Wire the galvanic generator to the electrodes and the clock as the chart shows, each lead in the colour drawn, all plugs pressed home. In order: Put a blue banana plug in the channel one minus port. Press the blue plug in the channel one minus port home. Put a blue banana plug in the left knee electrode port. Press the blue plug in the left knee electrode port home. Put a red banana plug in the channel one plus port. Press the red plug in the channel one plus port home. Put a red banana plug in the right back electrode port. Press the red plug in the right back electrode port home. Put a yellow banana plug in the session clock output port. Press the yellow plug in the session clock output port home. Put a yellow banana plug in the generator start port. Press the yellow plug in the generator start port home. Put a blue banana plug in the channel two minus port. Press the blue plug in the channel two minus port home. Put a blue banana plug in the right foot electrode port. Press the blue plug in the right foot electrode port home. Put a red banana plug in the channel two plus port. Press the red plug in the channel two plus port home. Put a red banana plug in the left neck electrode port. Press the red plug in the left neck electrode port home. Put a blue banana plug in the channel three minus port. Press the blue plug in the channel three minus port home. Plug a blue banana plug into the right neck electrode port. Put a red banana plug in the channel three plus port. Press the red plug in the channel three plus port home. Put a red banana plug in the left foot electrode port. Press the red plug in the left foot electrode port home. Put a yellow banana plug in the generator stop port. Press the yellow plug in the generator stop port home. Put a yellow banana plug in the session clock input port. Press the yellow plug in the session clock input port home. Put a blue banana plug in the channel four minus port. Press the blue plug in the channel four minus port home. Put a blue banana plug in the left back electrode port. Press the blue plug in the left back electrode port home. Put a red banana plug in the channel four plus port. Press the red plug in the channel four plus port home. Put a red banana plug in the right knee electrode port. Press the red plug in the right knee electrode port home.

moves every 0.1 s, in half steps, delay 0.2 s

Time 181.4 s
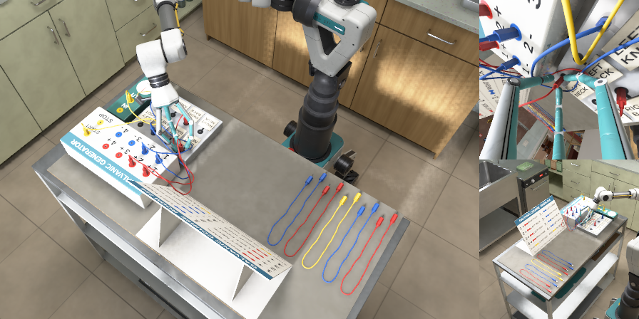C556 R454769443521586454561525575025t500482699i517510701m484509700e445708566

R508476490544500520500i498499499
R508484490542500519500
R507492494529500514500
hold
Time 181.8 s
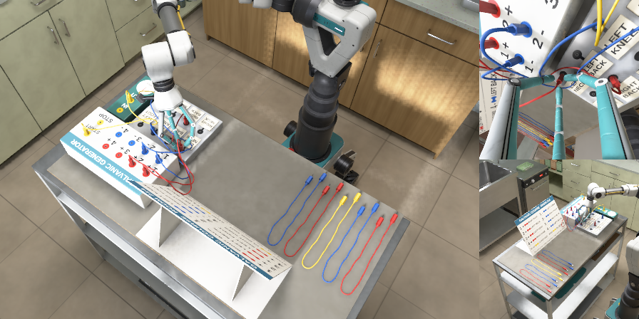C556 R454766443510597478560512579023t500482700i516509700m485509700e447699548

hold
R501498503502500501500
hold
hold
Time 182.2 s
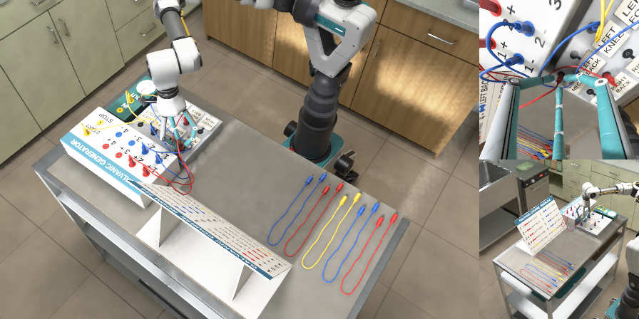C556 R454765443506599487559507580023t500482700i516509699m485509700e448698544

hold
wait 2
R504498500t500505500i496498500m504497500
R507498499
Rt500505500i496498500m504497500
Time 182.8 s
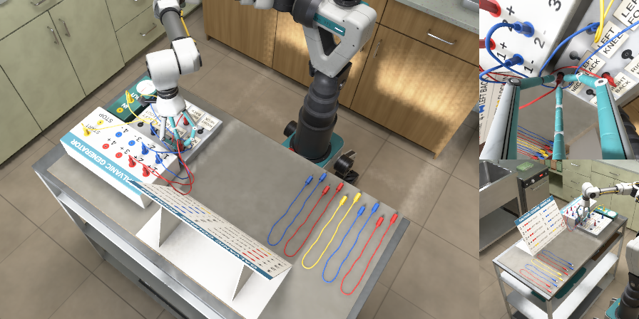C556 R454765443506599488559506580023t500482700i516509699m485509700e448697544

Rt500505500i496498500m505497500
Rt500505500i496498500m505498500
Rt500505500i496497500m505497500
Rt500505500i496497500m505497500
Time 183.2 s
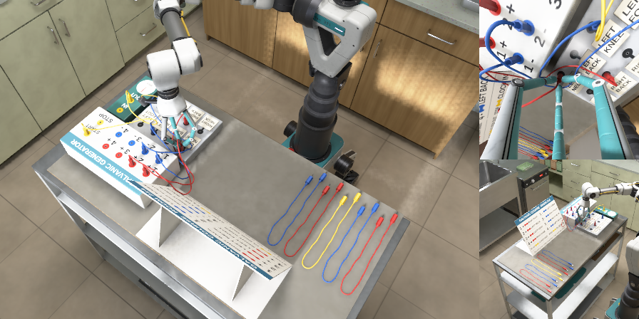C556 R454765443506599488559506580011t500489700i511506699m490506700e448697543

Rt500502499i498499499m503498499
R502500501t500506497i493496497m508495496
R502502501t500507497i491495496m510494495
R502510501i491495497
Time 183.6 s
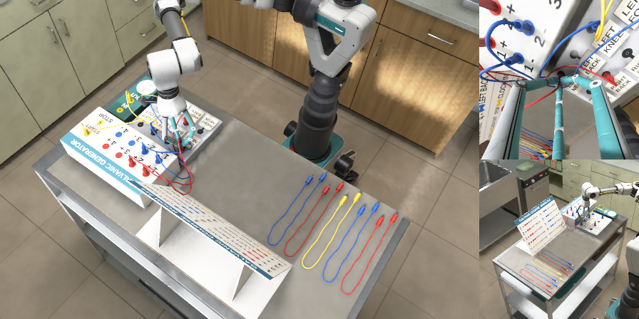C556 R454765443506599488559506580004t500492700i508505700m493504700e448697543

R502520501t500507498
R502530501
R502536501e497516501
R504534500e498512499
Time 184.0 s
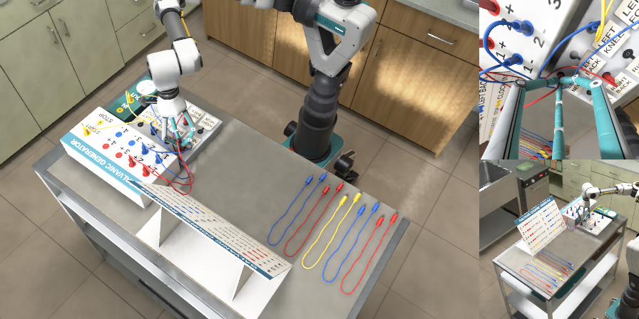C556 R454766443505599487559507580002t500493699i506504698m493503700e448698544

hold
hold
hold
hold
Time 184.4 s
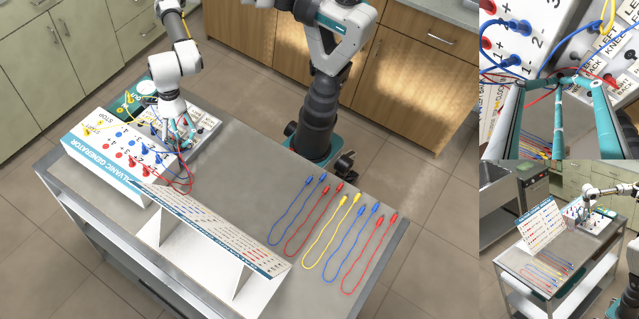C556 R454768443505599487559507580003t500492700i506504697m493503699e448698543

hold
hold
R504516500i493496499
R504508500t500504498i497498500m506498498
R504502500t500496499i503502501m498502499
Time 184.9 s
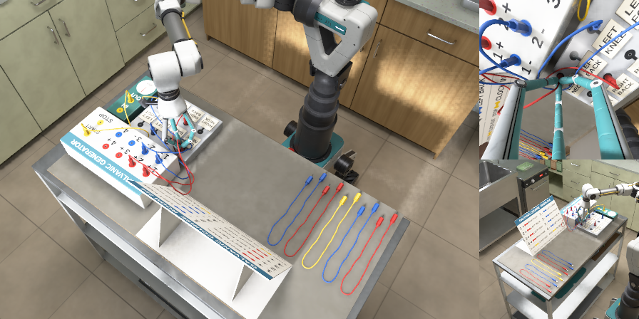C556 R454768443505599487559507580003t500492700i506504697m493503699e448698543

R504500500t500491500i508505502m493505501
R504496500t500491501i509506502m492506501
R504490500i510506503
R504470501i504502501
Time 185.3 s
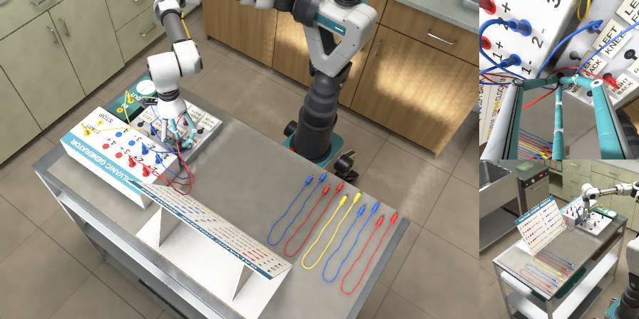C556 R454768443506599488559506580013t500486699i510506698m489506699e448698543

R504448501i501500500
R504420501500504500500i499499500e507464499
R507400499503508499500e512452492
R519384495505514498500e518444477
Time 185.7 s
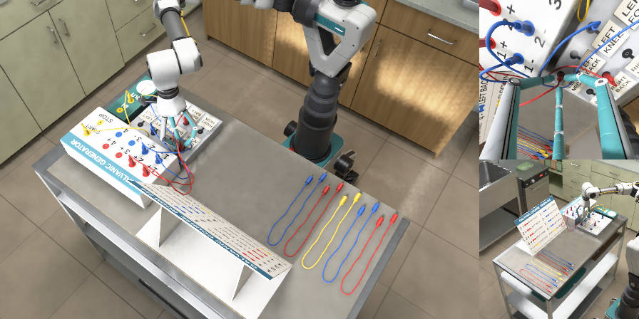C556 R454764443506599488559507580024t500482700i516509700m485509700e448697543

R539384490509522495500e523442464
R568404482511526494500e527444453
R590424473513528494500
R615452470512528496500
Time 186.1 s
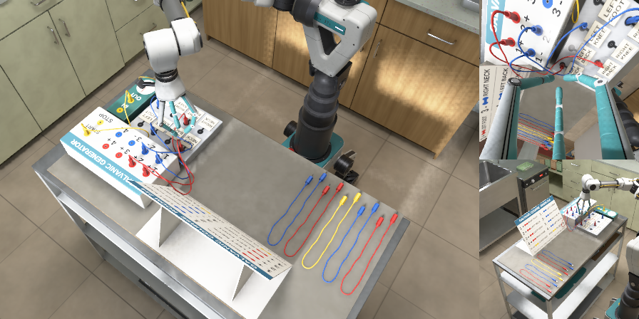C556 R457746442506599489565504576023t500482700i515509700m485509700e451687540

R627476469512528496500
R627494467512530496500e534474436
R627498467512530496500e539472434
R629498467512530496500e544472433
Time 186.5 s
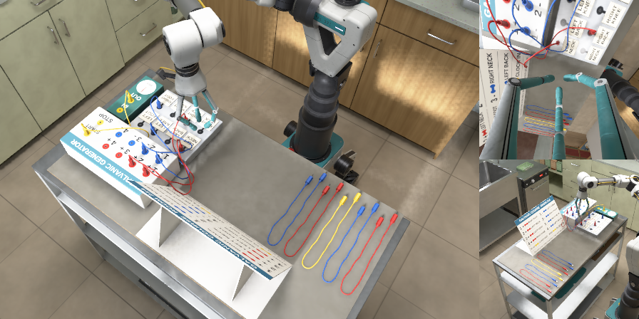C556 R477736437508600496579496562023t500482700i515508700m485509700e458678527

R629498467512528496500e547476430
R628504465512528496500e550482429
R628510465512528498500e552488428
R627520467512528498500e554492429
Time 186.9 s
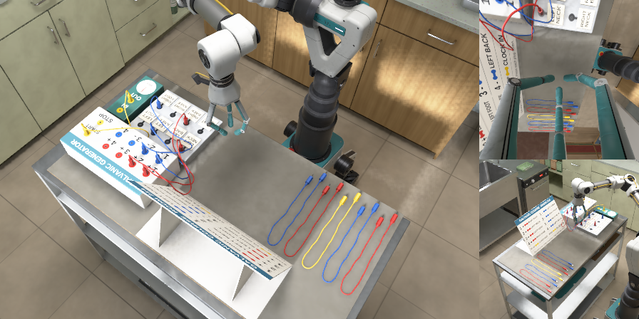C556 R496736432509600501587491548023t500482700i515508700m485509700e464674518

R625530468512528498500e555496432
R620544470512528498500e555504432
R615556470511528500500e557510432
R611566471513530501500
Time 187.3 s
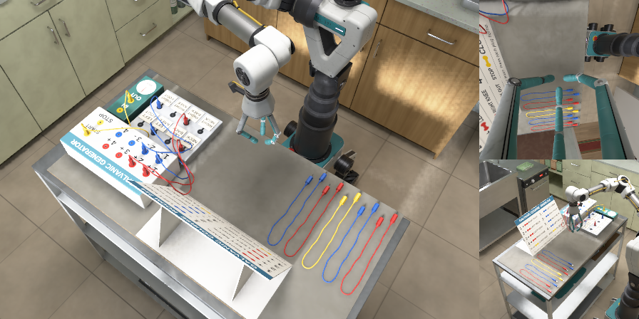C556 R518739426511599507594487531023t500482700i515508700m485509700e474671505

R605572473513530501500
R601580473513528501500
R593588477513528501500e556538440
R582596479511528500500e553542443
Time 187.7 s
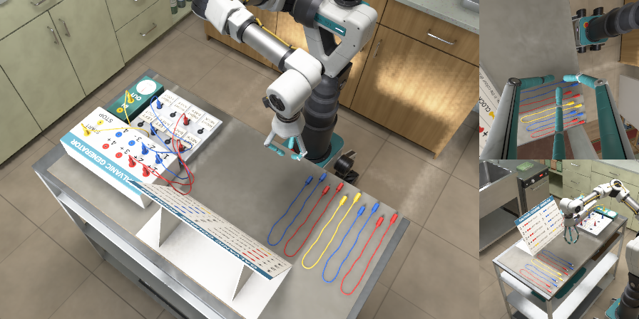C556 R540752421513598514598486511023t500482700i515508700m485509700e488675490

R565600483510526502500e546546449
R543596489508522501500e528550462
R524586494506516500500e515546474
R512558498504510501500
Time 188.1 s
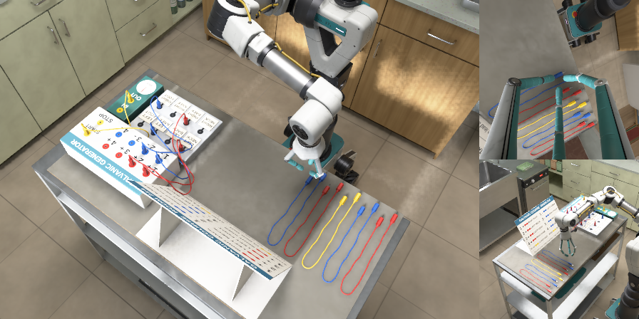C556 R553768418515597519599486494023t500482700i515508700m485509700e496682481

hold
hold
R503498503
hold
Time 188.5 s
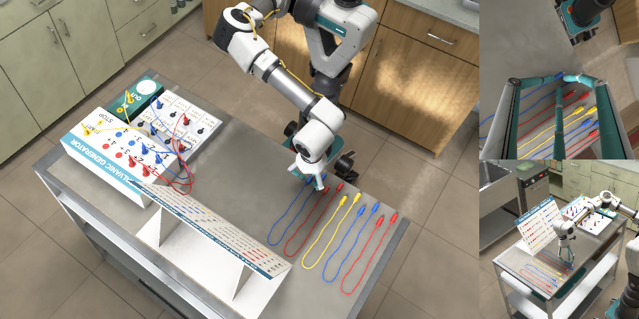C556 R555778417515597520598487487023t500482700i515508700m485509700e498686479

hold
hold
hold
hold
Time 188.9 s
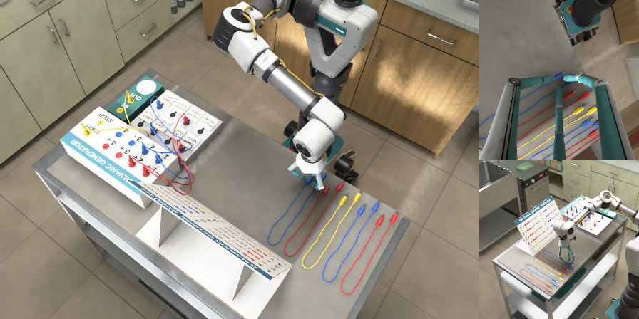C556 R555778417515597520598487488023t500482700i515508700m485509700e497686479

R498510506
R496522509500498500500
R498526510
R501522507
R506512507
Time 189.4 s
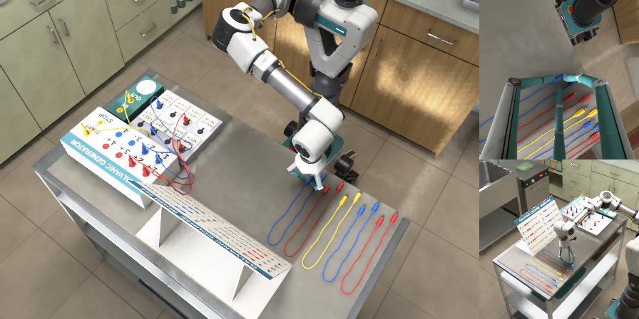C556 R555781418515597520598487488023t500482700i515508700m485509700e496688479

R508508507
R506504507
R505504504i500501500
hold
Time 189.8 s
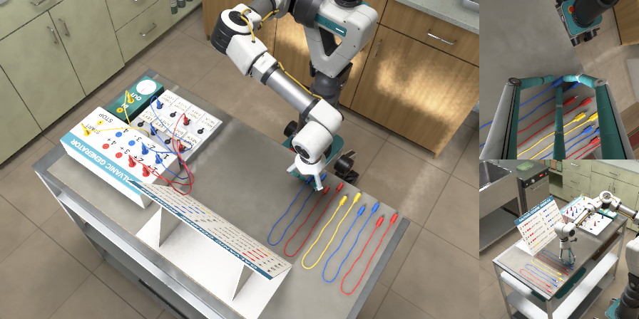C556 R555783419515597520599487489023t500482700i515508699m485509700e496688479

Rt500504500m503498500
Rt500506500i501501501m505497500
Rt500506500
Rt500506500m505497500
Rt500502499m501499499
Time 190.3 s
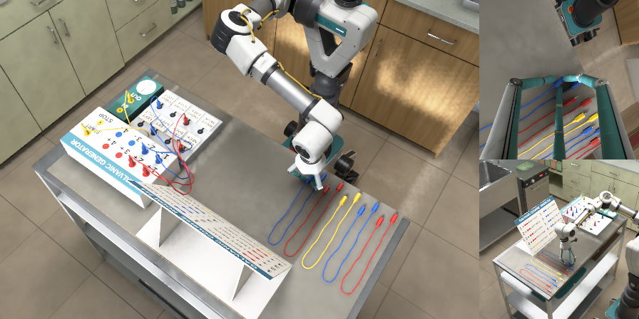C556 R556783419515597520598487488017t500487700i515509699m488507700e496688479

Rt500503498i497498499m504497498
hold
hold
hold
R502482501t500509497i490495497m511494495
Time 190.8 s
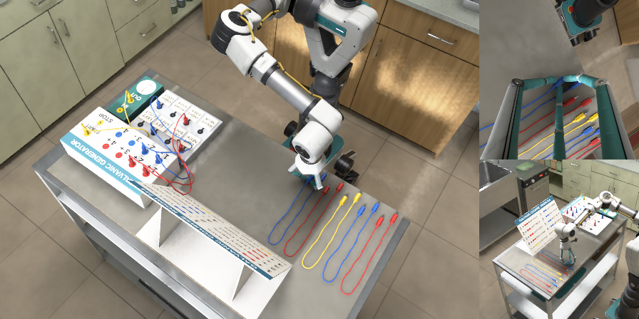C556 R556783419515597520598487488015t500488699i515508699m489507700e496688479

R499460502497500501500t500512496i486492496m515491494
R490432503493498501500t500512496i485492495m516490494e490458520
R482414508488496504500t500512496i486492495m516489494e480442535
R463400511483494506500t500513496i485491494m517488493e470430548
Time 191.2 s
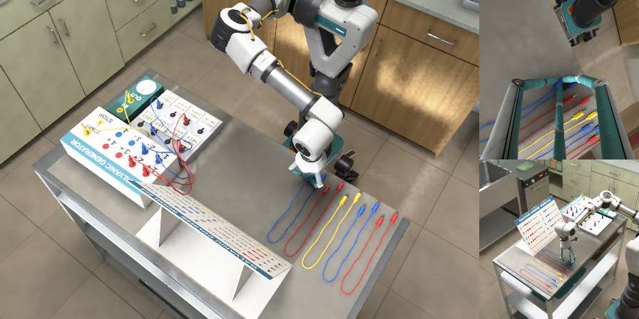C556 R555779419515597520599487488012t500490699i513507699m491507699e496687479

R444392516480492507500t500514495i483490493m518488492e455430564
R426392518480492507500t500515494i482490492m519487491e447436574
R415396520479492509500t500516494i481489492m520486491e441444582
R408402521479492509500e442450587
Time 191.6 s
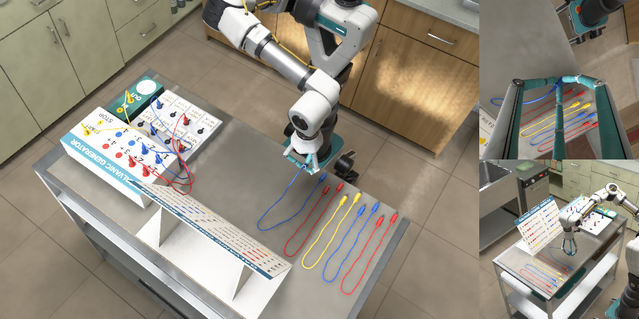C556 R546760421511599508599490494011t500490699i513507699m491506699e488673491

R405406522479492509500e444458587
R399414522479492509500e445466590
R394424522479492509500e444476592
R387438524478492511500e441488595
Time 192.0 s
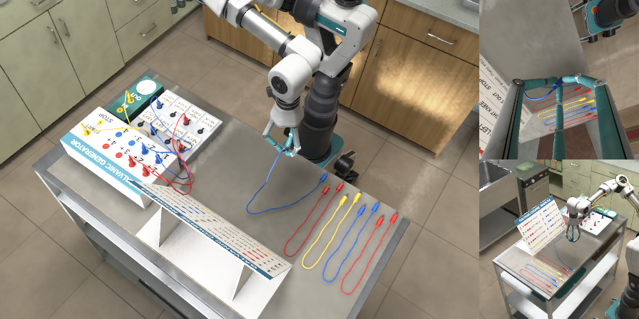C556 R531745423506600497600494499010t500491698i512507699m491506699e481666502

R382450526478492511500e441500595
R376468526478492511500e438514596
R373482527480494512500e441522595
R371492526480494512500e443530596
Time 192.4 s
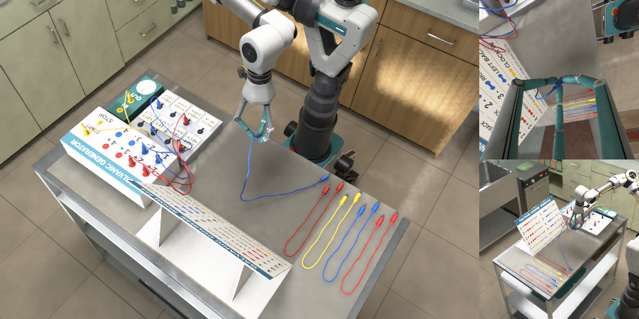C556 R510735427501599484600500505010t500491698i512507699m491506699e470662519

R371496526480492512500e447536595
R371498526478492511500e451542597
R371500526480492513500e456546594
R371500526480494513500i480489491m519485490e461548592
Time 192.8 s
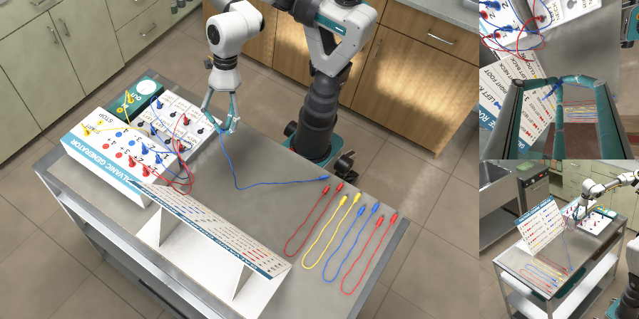C556 R486733431496596471599507509010t500491698i513507699m491506699e460667536

R373500527480494513500e466550590
R371500526480494513500e472550588
R371502526480494513500e476552587
R369500526480494513500e482550579
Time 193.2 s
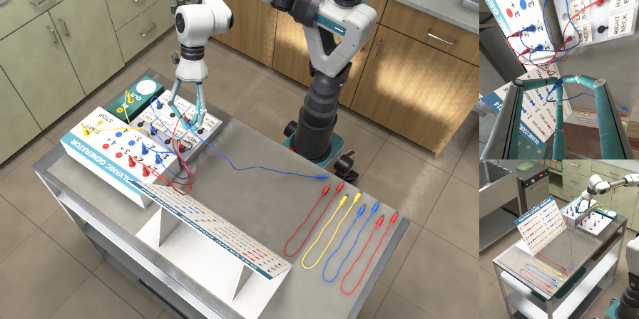C556 R460733435491590458598516512010t500491698i512507698m491506699e452677556

R369502526480494513500e486550574
R371508526479494515500e488554568
R376520526479494515500e490556563
R392548524480494513500e491560555
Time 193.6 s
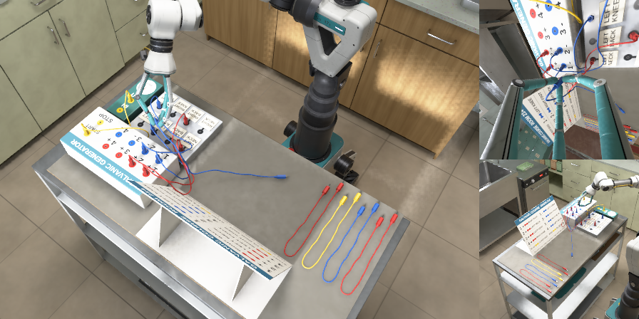C556 R436734439486583447596525513010t500491698i512507698m491506699e450685569

R411572518482496512500e493562551
R444586512e494552532
R472582506
R495556502t500514495i480488491
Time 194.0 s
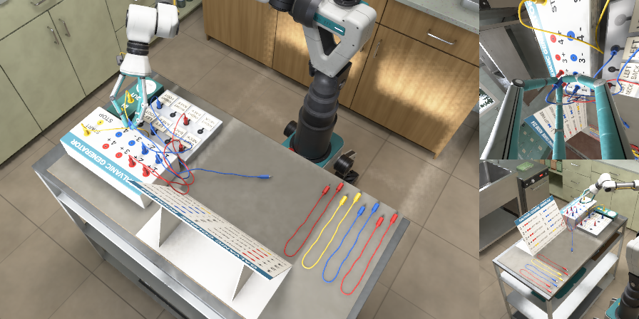C556 R420742441482577438594532513010t500491698i512507698m491506699e449693576

R502528501
hold
hold
hold
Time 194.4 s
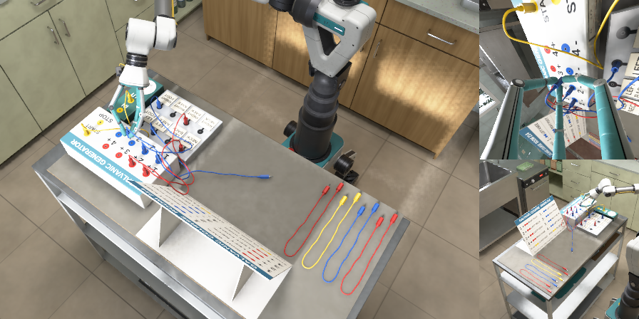C556 R417752442482576437593534513010t500490699i512507698m491506699e448698578

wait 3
R503508499
R503518499
R502522501
R502516501
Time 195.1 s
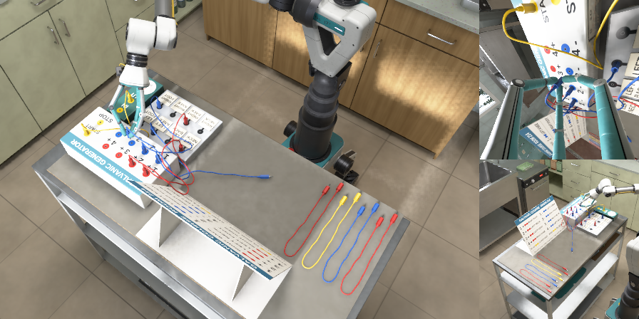C556 R417752442481576437593534513010t500490699i512507698m491506699e448698578

R504510501
R504508500
R504512500
R503514499
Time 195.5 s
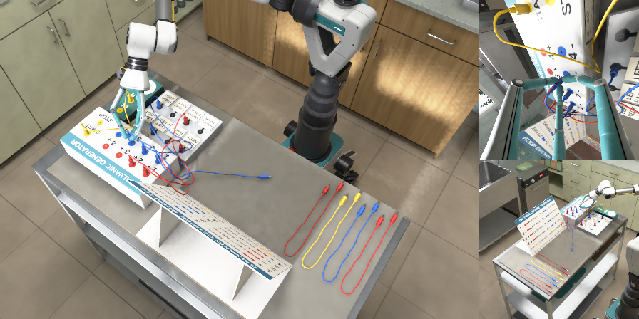C556 R417756442481576437593534513010t500490699i512507698m491506699e448700578

R504512501
Rt500516494i479488490m520485490
Rt500519493i476486488m523484488
R503504499t500521492i474485487m526483487
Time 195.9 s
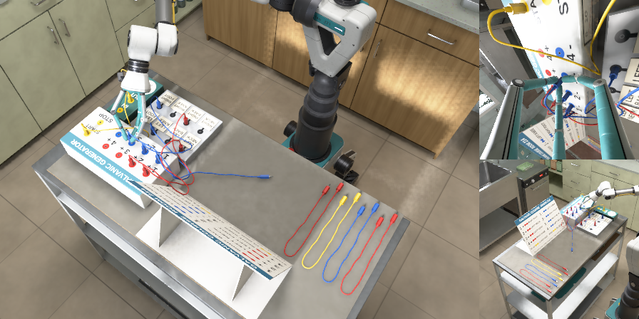C556 R417758442481576437593534513010t500490699i512507698m491505699e447700578

Rt500522491i473484486m528482485
R503504499
R502510501
R502516501
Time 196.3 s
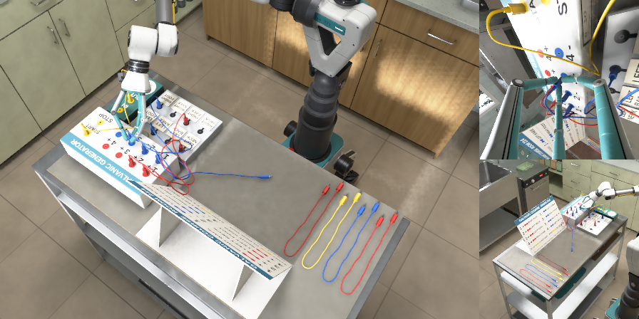C556 R417758442481576437593534513009t500490698i511506698m491504698e447701578

R502520501
Rt500517494i480488490m521487490
R503504499t500506498i493496497m508496497
R503494499501500498500t500499500i501501501m500501500
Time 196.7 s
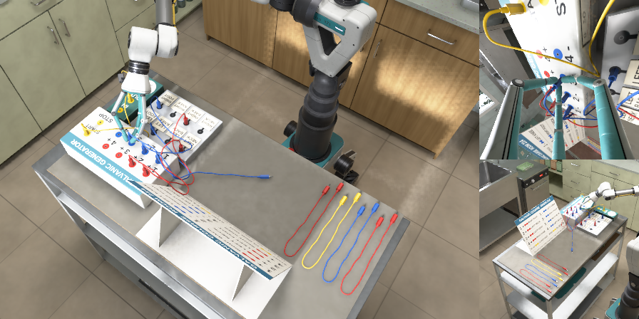C556 R417759442481575437593534513009t500490698i511506697m491504698e447701578

R503490499t500499500i502501501m500501500
R503488499503500499500t500499500i503501501m499501500
R501486496515500495500t500498500i503501501m499501500
R501480492529500492500i502501500
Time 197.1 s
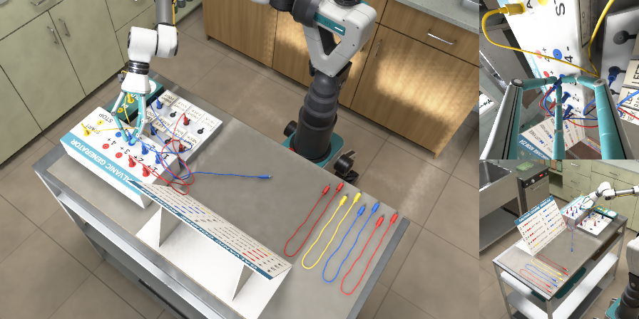C556 R417759442482576437593533513012t500488699i512507698m489505699e447701578

R501474487541500488500
R503472488546500488500e505440395
R503468488546502486500t500499500m498501500
R503468488546502486500t500498500i500500501
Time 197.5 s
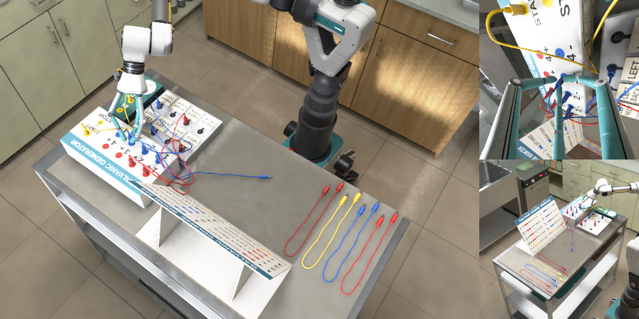C556 R417757442485584448595527517017t500486699i514508698m488506699e447696569

R503476488546502486500t500497500m498502500
R504484491544502487500
R504494495532500491500t500499501
Ri500501501
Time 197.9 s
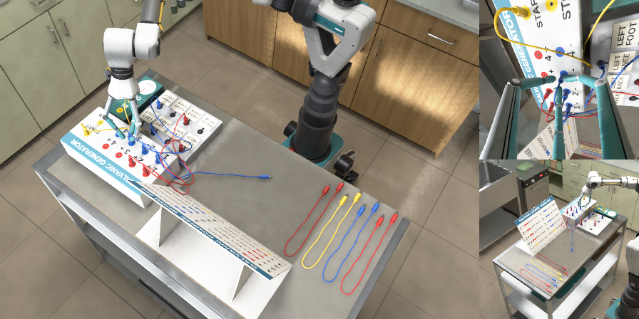C556 R417753441493596473597513522020t500484699i515508699m486508699e449687549

hold
hold
hold
hold
